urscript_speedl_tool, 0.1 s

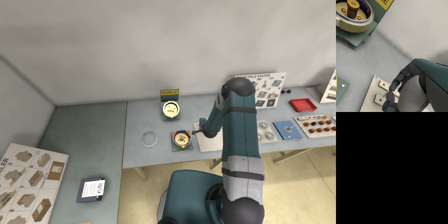R 238 886 481, 1 100 9, 12 -9 99, 0, tips 17 35 106, 19 54 108, 6 43 73. Base. Head 14 55. Camera 1758, 0 82 57, 100 0 0

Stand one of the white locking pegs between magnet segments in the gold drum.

speedl(in_tool([0.140, -0.144, -0.078, 0.17, 0.02, -0.32]), a=5)
rq_move(254)
set_thumb([0.000, 0.000, 0.000])
set_index([0.000, 0.000, 0.000])
set_middle([0.000, 0.000, 0.000])
set_base([0.000, 0.000, 0.00])
set_head([0.00, 0.00])
